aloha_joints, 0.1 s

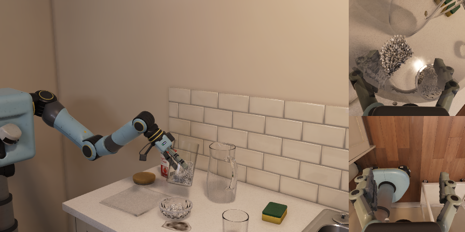R joints 29 0 87 0 -114 0, 516 -241 810, 0 0 -100, 0 -100 0, 104. L joints 58 9 68 -12 -87 51, 732 404 1041, 54 36 -76, 78 -55 29, 96. Torso joints 429. Camera 1573 -613 1537, -64 74 -22, 76 65 -1
[1.016, 0.162, 1.187, -0.218, -1.526, 0.889, 0.92, 0.512, 0.001, 1.523, 0.002, -1.990, 0.000, 1.00, 0.429]

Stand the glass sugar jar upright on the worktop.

[0.934, 0.194, 1.271, -0.282, -1.504, 0.769, 0.83, 0.510, 0.001, 1.525, 0.001, -1.990, 0.000, 1.00, 0.429]
